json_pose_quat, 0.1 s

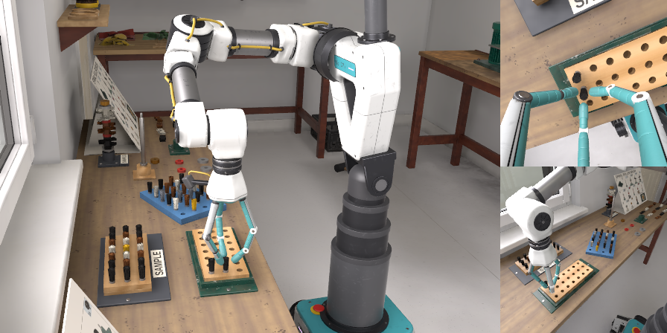R 430 189 63, 0 0 -100, -83 -56 0, 21, tips 0 -17 199, 15 8 199, -14 8 199. Base. Camera 690 1234 700, -26 -89 -37, -96 27 2
{"arm": {"position": [0.430, 0.189, 0.063], "rotation": [0.001, -0.883, 0.469, 0.001], "gripper": 0.021, "thumb": [0.000, -0.017, 0.199], "index": [0.015, 0.008, 0.199], "middle": [-0.014, 0.008, 0.199]}, "base": [0.000, 0.000, 0.000]}

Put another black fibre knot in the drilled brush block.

{"arm": {"position": [0.428, 0.174, 0.097], "rotation": [0.001, -0.881, 0.473, 0.002], "thumb": [0.000, -0.016, 0.199]}}
